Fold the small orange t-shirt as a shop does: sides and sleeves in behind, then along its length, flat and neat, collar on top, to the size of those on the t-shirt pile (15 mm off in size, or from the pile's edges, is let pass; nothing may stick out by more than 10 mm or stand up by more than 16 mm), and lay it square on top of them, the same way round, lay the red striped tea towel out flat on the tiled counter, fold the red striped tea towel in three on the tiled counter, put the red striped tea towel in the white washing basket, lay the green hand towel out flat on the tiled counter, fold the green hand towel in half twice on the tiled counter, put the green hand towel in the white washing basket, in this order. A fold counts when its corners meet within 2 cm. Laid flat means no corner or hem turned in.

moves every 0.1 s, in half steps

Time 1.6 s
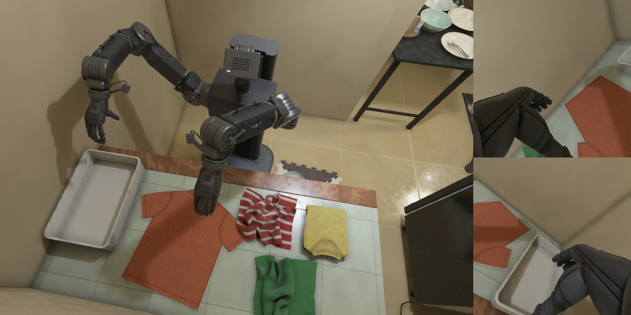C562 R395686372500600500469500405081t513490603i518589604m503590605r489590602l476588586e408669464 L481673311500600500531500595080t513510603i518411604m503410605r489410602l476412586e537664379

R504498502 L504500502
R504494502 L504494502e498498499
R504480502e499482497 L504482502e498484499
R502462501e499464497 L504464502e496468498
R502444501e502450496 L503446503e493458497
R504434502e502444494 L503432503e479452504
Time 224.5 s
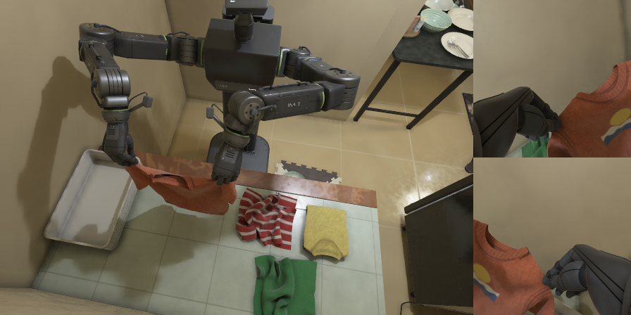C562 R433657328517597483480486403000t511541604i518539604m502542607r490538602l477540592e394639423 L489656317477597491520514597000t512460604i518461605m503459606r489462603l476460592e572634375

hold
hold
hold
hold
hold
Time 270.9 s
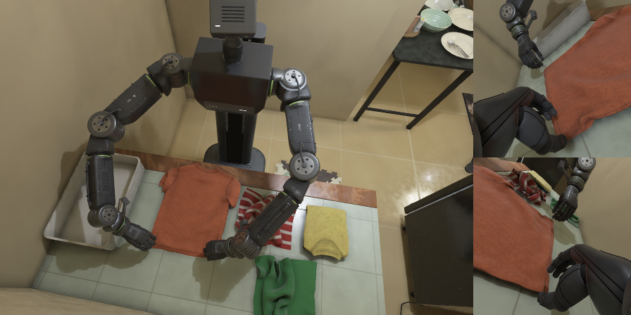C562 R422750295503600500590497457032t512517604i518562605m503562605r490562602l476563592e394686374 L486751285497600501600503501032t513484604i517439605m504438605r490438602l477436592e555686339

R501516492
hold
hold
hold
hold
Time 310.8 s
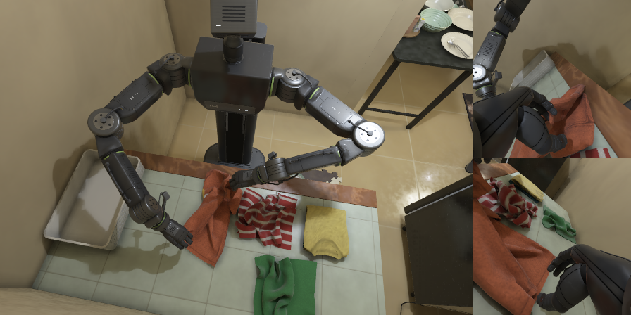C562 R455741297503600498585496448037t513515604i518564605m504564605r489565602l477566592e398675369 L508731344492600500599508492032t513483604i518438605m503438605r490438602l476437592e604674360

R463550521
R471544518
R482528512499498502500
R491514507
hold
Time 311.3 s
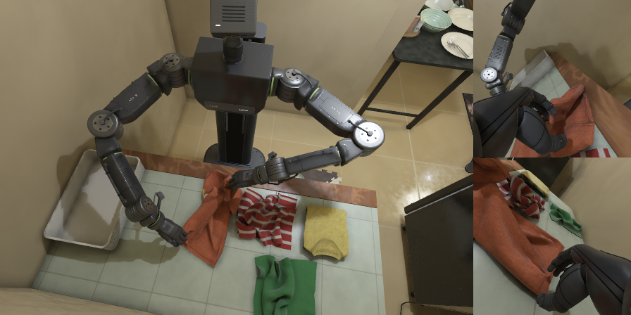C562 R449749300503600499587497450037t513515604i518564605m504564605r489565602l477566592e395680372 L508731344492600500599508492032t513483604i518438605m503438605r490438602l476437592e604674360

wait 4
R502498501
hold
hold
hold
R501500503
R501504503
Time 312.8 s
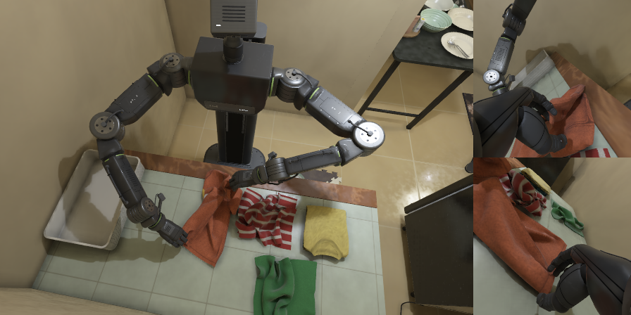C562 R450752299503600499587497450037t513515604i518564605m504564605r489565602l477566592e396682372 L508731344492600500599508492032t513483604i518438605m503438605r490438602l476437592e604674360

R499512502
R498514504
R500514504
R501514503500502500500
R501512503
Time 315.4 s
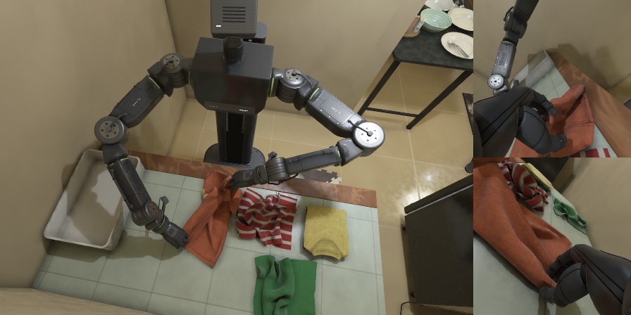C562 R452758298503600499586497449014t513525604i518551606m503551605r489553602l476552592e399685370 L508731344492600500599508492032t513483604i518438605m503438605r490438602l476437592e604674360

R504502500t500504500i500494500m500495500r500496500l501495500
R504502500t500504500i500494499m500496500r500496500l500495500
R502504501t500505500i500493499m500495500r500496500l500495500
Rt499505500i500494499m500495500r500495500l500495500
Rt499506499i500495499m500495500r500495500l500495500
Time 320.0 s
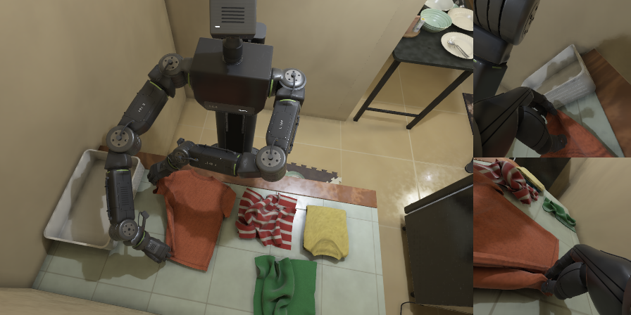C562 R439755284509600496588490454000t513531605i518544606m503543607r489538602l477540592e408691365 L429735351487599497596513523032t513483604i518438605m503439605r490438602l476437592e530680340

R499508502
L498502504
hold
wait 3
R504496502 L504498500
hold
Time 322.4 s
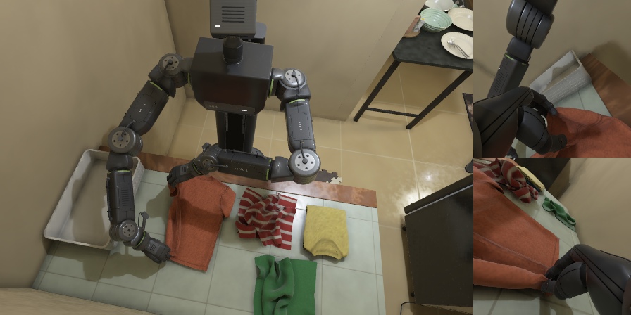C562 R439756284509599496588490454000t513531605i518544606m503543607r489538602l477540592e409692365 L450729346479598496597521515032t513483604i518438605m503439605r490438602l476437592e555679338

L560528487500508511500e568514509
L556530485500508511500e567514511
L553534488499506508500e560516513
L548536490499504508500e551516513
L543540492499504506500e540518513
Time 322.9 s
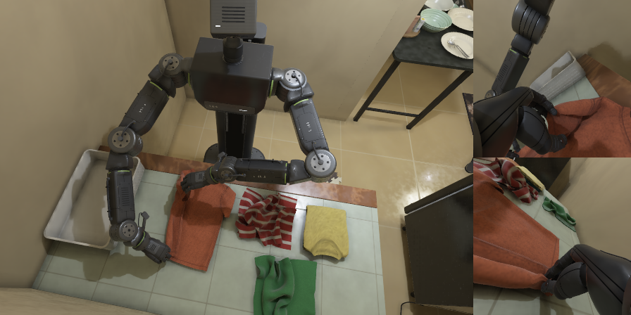C562 R439756284509599496588490454000t513531605i518544606m503543607r489538602l477540592e409692365 L462736343472596497595529509032t513483604i518438605m503439605r490438602l476437592e568683340

L538544492499504506500e536522513
L534546493499504506500e529522513
L531548494e526520511
L528548495500502504500
L526548496500502504500
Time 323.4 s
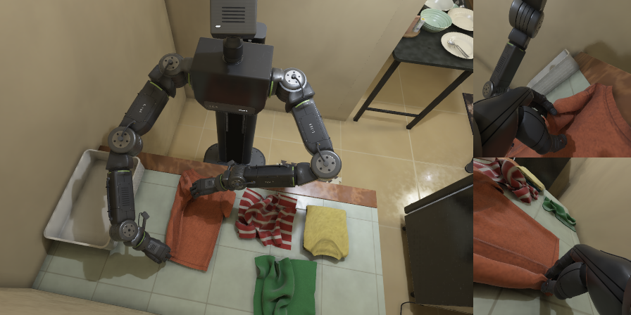C562 R439756284509599496588490454000t513531605i518544606m503543607r489538602l477540592e409692365 L469746341468595498594532507032t513483604i518438605m503439605r490438602l476437592e575688343

L520546498500502504500
L517540501498502504500
L511528500
L506514501
hold
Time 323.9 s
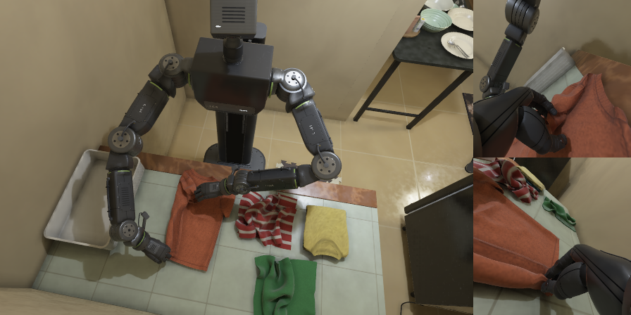C562 R439756284509600496588490454000t513531605i518544606m503544607r489538602l477540592e409692365 L471753340466594498594534506032t513483604i518438605m503439605r490438602l476437592e577692345

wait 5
L498498504
hold
hold
hold
L505494509500498500500
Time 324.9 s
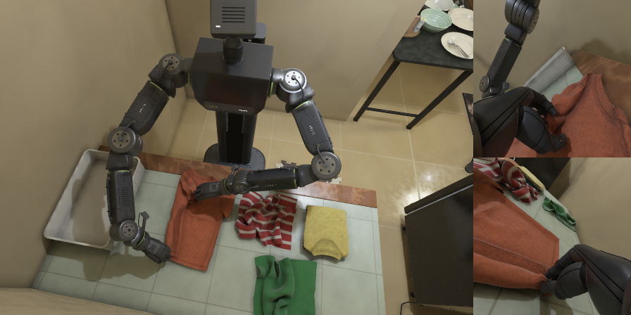C562 R439756284509599496588490454000t513531605i518544606m503544607r489538602l477540592e409692365 L471753340466594497594534506032t513483604i518438605m503439605r490438602l476437592e577693345

L510490513500494500500
L514488517500492500500
L515490520501490503500
L515494520501490503500
L516500518501490503500
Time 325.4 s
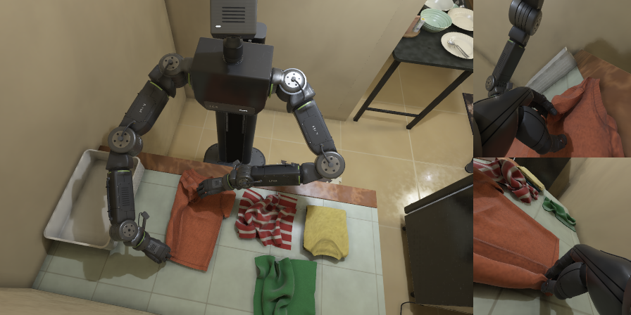C562 R439756284509599496588490454000t513531605i518544606m503544607r489538602l477540592e409692365 L474751343465594496593535512032t513483604i518438605m503439605r490438602l476437592e582698348

L517506516498490504500
L517510516498490504500
L516514513498490504500
L512514512498492504500
L509512508498494504500
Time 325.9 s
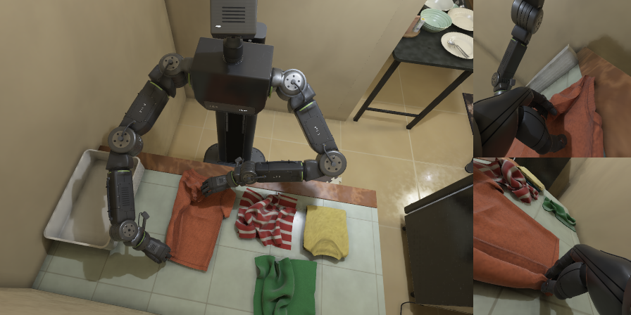C562 R439756284509600496588490454000t513531605i518544606m503544607r489538602l477540592e409692365 L477753346463593493591537518032t513483604i518438605m503439605r490438602l476437592e587705355

hold
hold
L499498502500500500500
L499498502
hold
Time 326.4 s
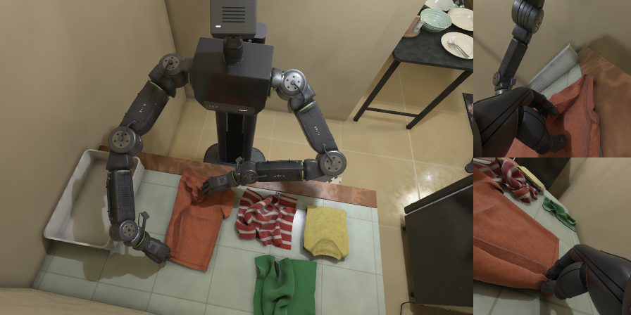C562 R439756284509600496588490454000t513531605i518544606m503544607r489538602l477540592e409692365 L477754346463593492591538519032t513483604i518438605m503439605r490438602l476437592e588707356

hold
Li500495500m500496500r500495500l501495500
Li500483500m500494500r500483500l503493500
Lr500482500l501484496
Li501482498r500482498l499485495
Li501482496r500487498l498486495
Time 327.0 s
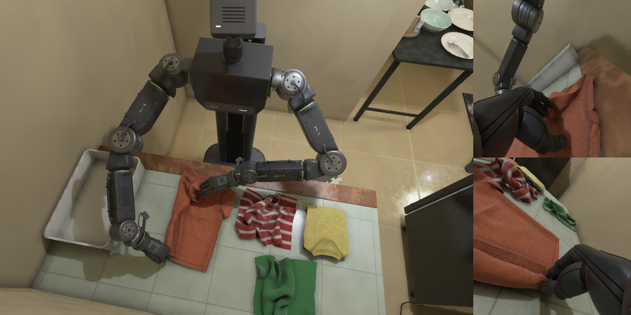C562 R439756284509600496588490454000t513531605i518544606m503544607r489538602l477540592e409692365 L477754346463593492591538519046t513483604i518417605m503433605r489416601l477419588e588707356

Li501482495r500490499
Li501483493r500494500l499495498
Li501487493r500495500l499495497
Lr499495499
hold
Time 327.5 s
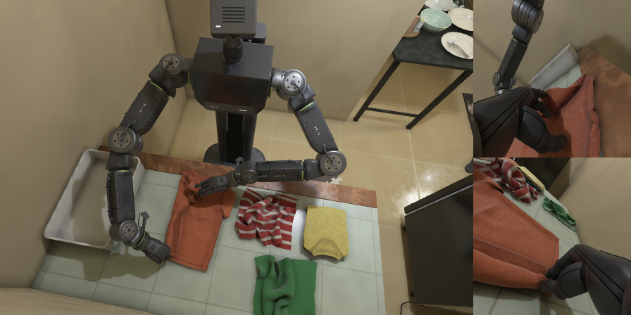C562 R439756284509600496588490454000t513531605i518544606m503544607r489538602l477540592e409692365 L477754346463593492591538519057t513483604i520394595m503433605r489404600l475409584e588707356

hold
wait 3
L507498503
L514496504
L520494504
L524494504
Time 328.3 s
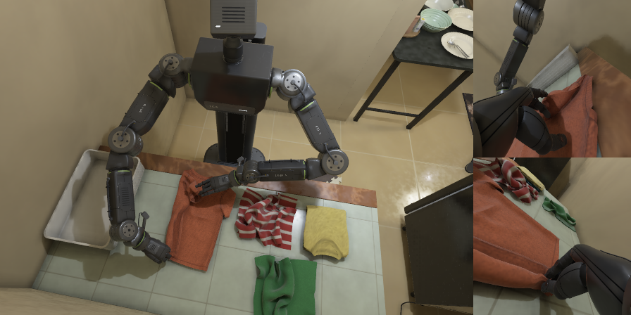C562 R439756284509599496588490454000t513531605i518544606m503544607r489538602l477540592e409692365 L479753346463593492591538519057t513483604i520394595m503433605r488404600l475409584e589706357

L526496505
L526496505
L524496504
L521494502
L514496502
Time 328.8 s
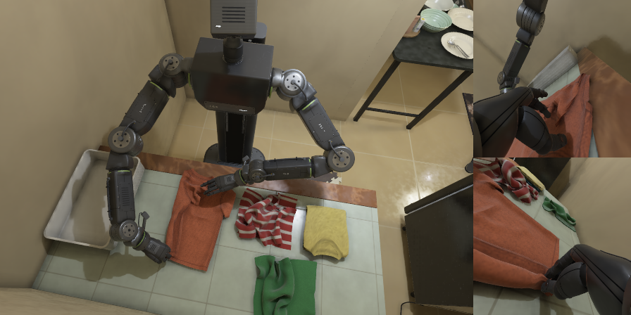C562 R439756284509600496588490454000t513531605i518544606m503544607r489538602l477540592e409692365 L484752347463592492591538519057t513483604i520394595m503433605r488404600l475409584e594704359

hold
hold
hold
R496500505496498494500
R491500505494496489500
R485502504491496485500
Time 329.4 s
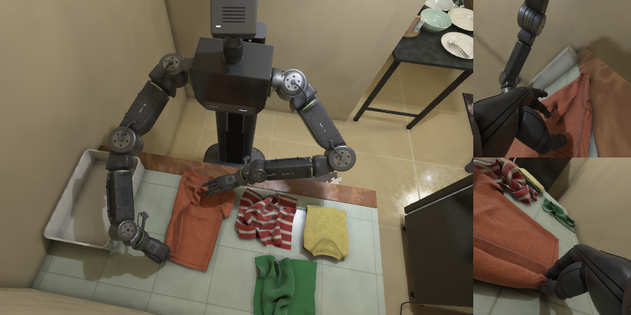C562 R439756284511599495588488455000t513531605i518544606m503544607r489538602l477540592e408693365 L485752347463593492591538519057t513483604i520394595m503433605r488404600l475409584e595703359

R486504503491498485500
R490504502494498489500
hold
hold
hold
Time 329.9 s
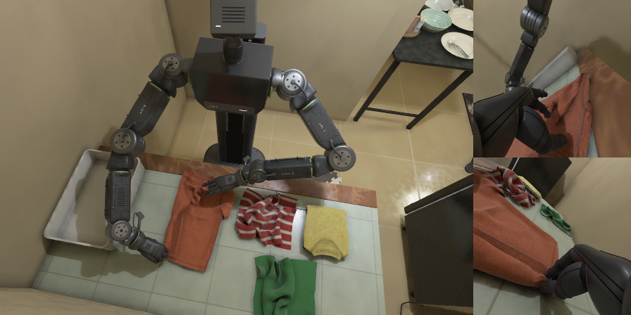C562 R437757284519598491588479457000t513532605i518545606m503544607r489538602l477540592e409696366 L485752347463593492591538519057t513483604i520394595m503433605r488404600l475409584e595703359

hold
hold
hold
R498498504
hold
hold
R500498504
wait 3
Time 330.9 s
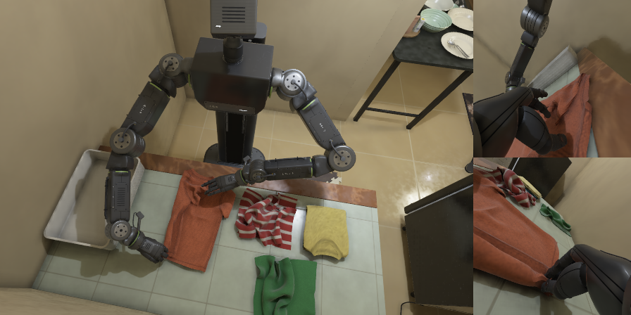C562 R437757284519598491588479457000t513532605i518545606m503544607r489538602l477540592e409696366 L485752347463593492591538519057t513483604i520394595m503433605r488404600l475409584e595703359

Rt505539476i497476488m501487492r500502500l499502500
Rt502519490i499494497m500500497r500508501l498510502
Rt500494499i500512500m500511498r499518501l499519501
Rt499483500i500518499m500515499r499521501l502519500
Rt499479500i500519498m500516499r501514500l501514499
Rt499486500i500511499m500511500r501509499l501507499
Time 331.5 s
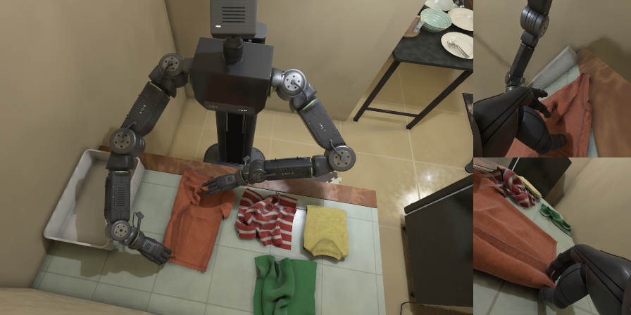C562 R437757284519598491588479457022t513523604i518558606m503556605r488558603l476559593e409696366 L485752347463593492591538519057t513483604i520394595m503433605r488404600l475409584e595703359

Rt500496500i500503500m500505500l501505499
hold
hold
Ri500499500
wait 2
R493498506498500499500 L504492502502504496500t500502500i498522510m500504500r501512502l501507504
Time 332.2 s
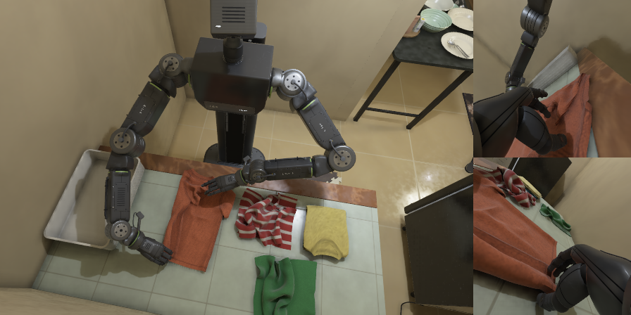C562 R437757284519598491588479457036t513515604i518564605m503564605r489564602l477566592e409696366 L485752347463593492591538519057t513483604i520394595m503433605r488404600l475409584e595703359

R484498506 L510484502501508492500i498528510r501517502l502511506
R478496506497502497500 L516476498502512486500i498524507r501516501
R475496507 L521470496503514484500i499516501r500513500l501507503
R479494508499502497500 L527466494502516481500i500512500r500513500l500509503
R481492509500502500500 L531464494502518479500i500511500r500512500l500511502
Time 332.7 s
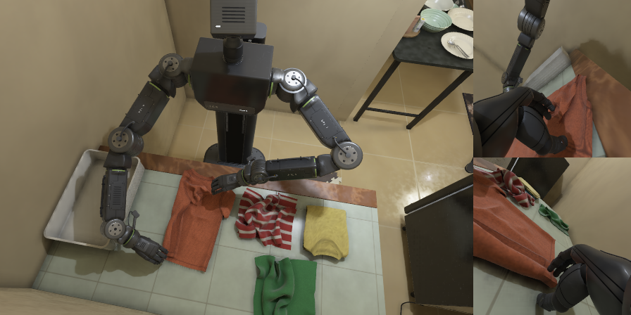C562 R432756285521597489587477457036t513515604i518564605m503564605r489564602l477566592e407697367 L489747346472596497595528510039t513485604i518430605m503437605r489430602l477425591e594690353

R485484509501502503500 L534462491502518479500t500496500i500499500m500501500l500511501
R488478508502504505500 L539460486501518478500t501486498i500502500m500503499
R491474507504504506500 L540460482501518478500t500501500i500505500m500499500l500502500e487388490
R493470506504504506500 L540462482500516480500t500495499i500508499m500501499l500501500e497430503
R497470507 L539466486501516483500t499507501i500503500m500498500e512472512
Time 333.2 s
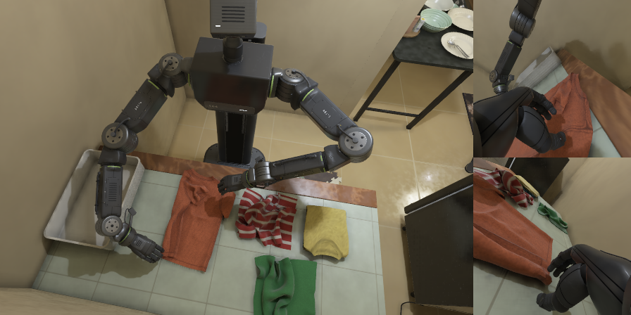C562 R430752286517598491587480454036t513515604i518564605m503564605r489564602l477566592e403693369 L497740343485599499599515499030t513480604i518436605m503437605r490435602l477434592e592667350

R499472506502502505500 L535470489502514486500
R502480505501502503500 L523478492
hold
L504496502501502498500
L501498503
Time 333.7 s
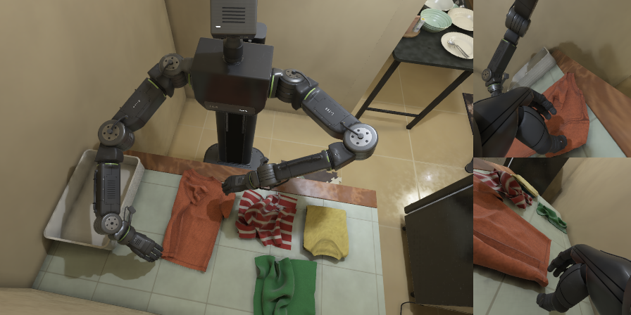C562 R430749286515598491587483453036t513515604i518564605m503564605r489564602l477566592e400691370 L502736341491600501599509493035t512484604i518436605m503436605r490435602l477434592e595666352

hold
hold
R502492505501500503500 L487500499499492497500t500499500i500501500r500504500l500503500
R505488509502498505500 L474500495500482496500t501490498i500505499m500502500
R507484509503498508500 L462500492501474494500t500498500i500502500r500501500e453478473
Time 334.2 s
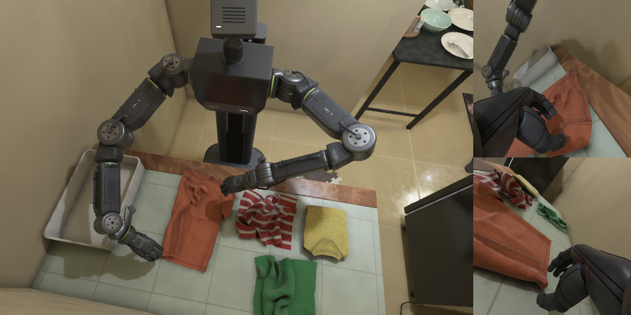C562 R430748287514599492587484453036t513515604i518564605m503564605r489564602l477566592e400690370 L499737340493600501600507499028t513479604i518439605m503437605r490439602l477437592e593664351

R506484511503498508500 L457500494501468492500t501494499i500504500r500501500e457494473
R508484512505498509500 L453500493501464492500t501485496i500509498m500505499
R510482513505498509500 L449500491501462492500t500503500i501500500m500501500
R512484514506496511500 L447502491501460492500t499508502i500497501
R512486512506496511500 L446502490500458489500i500495501
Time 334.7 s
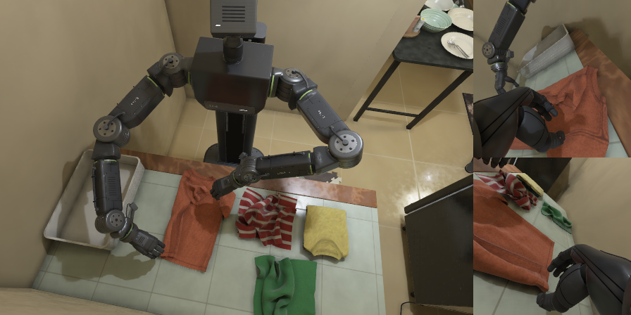C562 R432745289507600496589492455036t513515604i518564605m503564605r489564602l477566592e398686370 L489737338500600502597500525027t512480604i518440605m503440605r490439602l477437592e583665345

R514488513506496511500 L445502492500454489500t500504501
R515490515506498511500 L445502492500454489500
R517492516506498511500 L442504493502452490500e421512475
R518496519507498514500e506478492 L442506493504452491500e415510479
R521498518507496514500e509480489 L440512494506454492500
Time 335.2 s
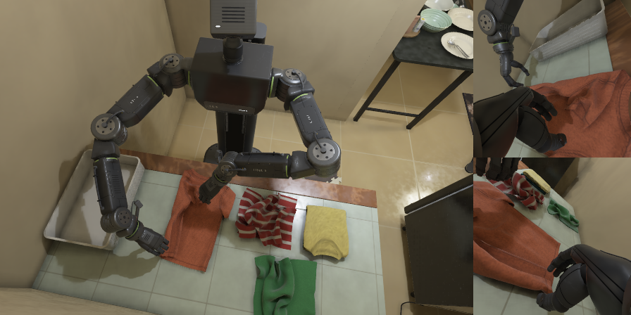C562 R434744291499600500590501456036t513515604i518564605m503564605r489564602l477566592e398682370 L479738336506600505584492553030t513482605i518439605m503439605r490439602l477437592e567668339

R523500518507496514500e512480488 L440518494506454492500
R524504519507496514500e514480487 L439524496508454492500
R524504521506498516500e512486488 L441528496508454492500
R522508520508498517500e517486486 L449532498507456494500
R519508517506498516500 L457534499505458493500
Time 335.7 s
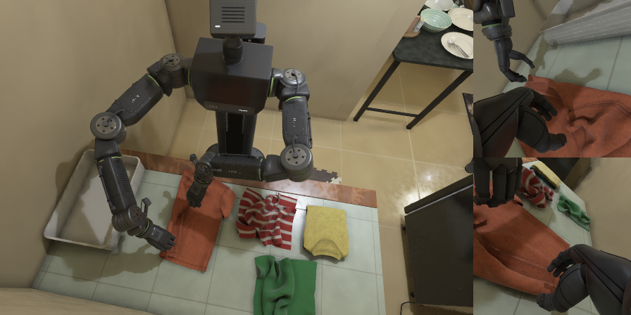C562 R439745295487599506590514458036t513515604i518564605m503564605r489564602l477566592e400678368 L465744335510599514559483579030t513482605i518439605m503439605r490439602l477437592e548672337

R515508511505498513500 L472534499505462493500
R512512507504498511500 L485532500504468495500
R507516505504498506500 L495530502503480497500
R505518504503498503500 L499530502
R503522503 L502530501
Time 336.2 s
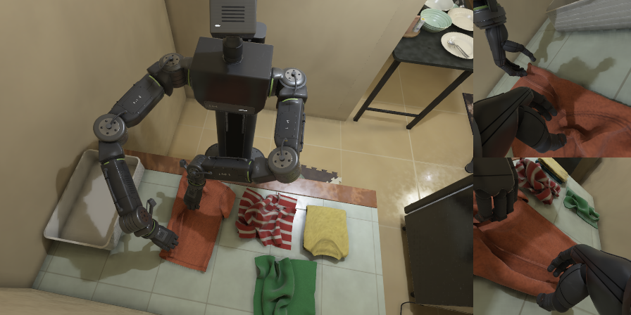C562 R440749296481598509589521460036t513515604i518564605m503564605r489564602l477566592e402677366 L462751334510598519543479587030t513482605i518439605m503439605r490439602l477437592e540678338

R501524503 L501528503
R501524503 L501526503
R501522503 L501524503
R504516502
L504506502
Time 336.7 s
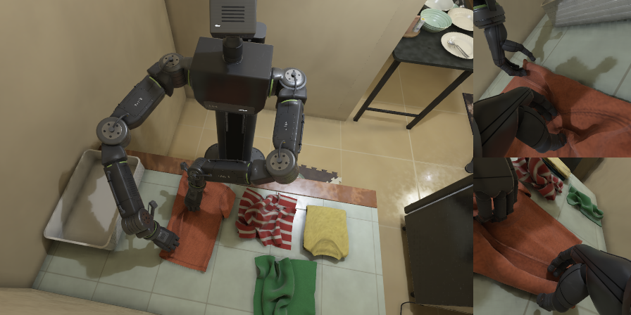C562 R440753296481598509589521460036t513515604i518564605m503564605r489564602l477566592e403681366 L461756334510598519544479587030t513482605i518439605m503439605r490439602l477437592e539682339

hold
R501498503
hold
R501498503
R499498502 Lt500494500i500505500m500504500r500504500l500505500
R496498505
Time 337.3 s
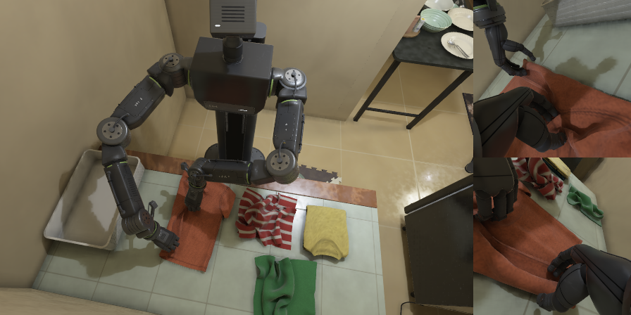C562 R440754296481598509589521460036t513515604i518564605m503564605r489564602l477566592e404681366 L462756334510598519544479587025t513479605i518442605m503441605r490441602l477440592e539682339

R489498504 Lt500494500i500505500m500504500r500504500l500505500
R487500505 L501500503t500495500i500505500m500504500r500504500l500505500
R482500506 Lt500495500i500505500m500504500r500504500l500505500
R482500507 Lt500495500i500505500m500504500r500504500l500505500
R480500507 L502500501499498502500t500495500i500505500m500504500r500504500l500505500
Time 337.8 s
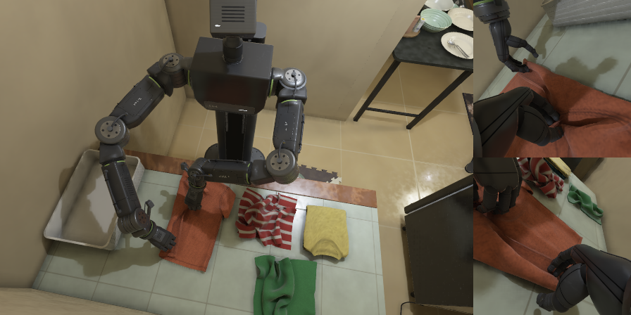C562 R436754297481598509589521460036t513515604i518564605m503564605r489564602l477566592e402681367 L462756334510598519544479588010t513471605i518450605m503448605r490447602l477448592e539682339

R480500507 Lt500495500i500505500m500504501r500504500l500505500
R480500507 Lt500495500i500505500m500504500r500504500l500505500
R480498507 Lt500495500i500506500m500505500r500504500l500505500
R480498507 Lt500494500i500506500m500505500r500504500l500505500
R480498507 Lt500494499i500507498m500505500r500504500l500505500
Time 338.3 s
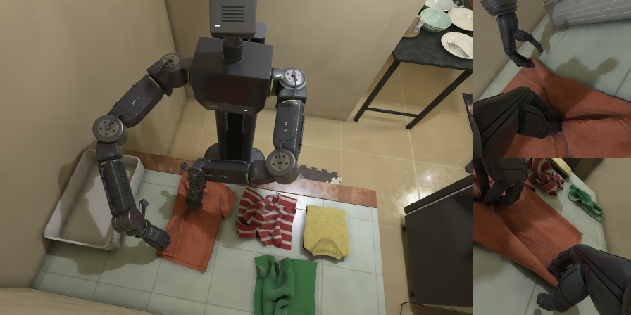C562 R431754298481598509589521460036t513515604i518564605m503564605r489564602l477566592e400682368 L462756334509598519543479588000t513466606i518456606m503454606r490454602l476456592e539682339

R482500506 Lt500493499i500507498m500505500r500504500l501505500
R485500504 Lm500506500r500505500
R489498504499502502500 L504500502m500506499r500505500
Lt501486496i499506498m500503498r500505500
Lt503475491i498511495m501506496
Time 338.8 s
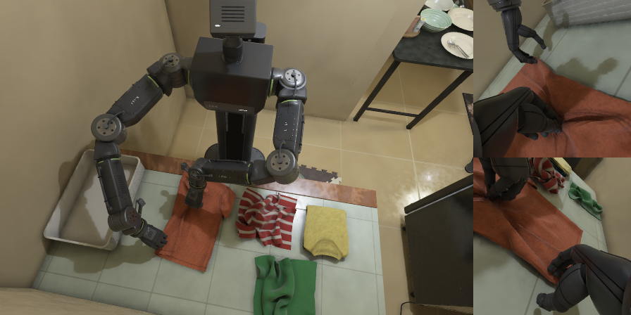C562 R428754298481598509589521460036t513515604i518564605m503564605r489564602l477566592e398682370 L462756334509598519543479588000t512465606i519460605m503457607r489460602l477460592e539682339

Lt504466484i497516492m501509494
Lt505465482i497518491m501511494
hold
hold
Lt506472484
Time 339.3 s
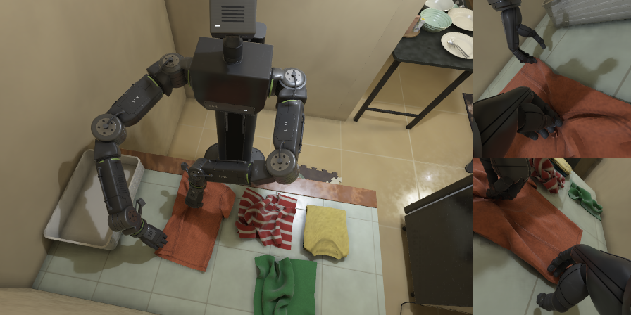C562 R428754298481598508589521460036t513515604i518564605m503564605r489564602l477566592e398682370 L462756334509598519543479588000t511454602i518461605m502460605r489462602l477460592e539682339

R504498502 L504498502t506476486m502507496
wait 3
L502498501
R498490504 L502492496
R493480506501500498500e497486501 L501484494
R491470505499500497500 L501478487
R494466504498500495500 L500478485
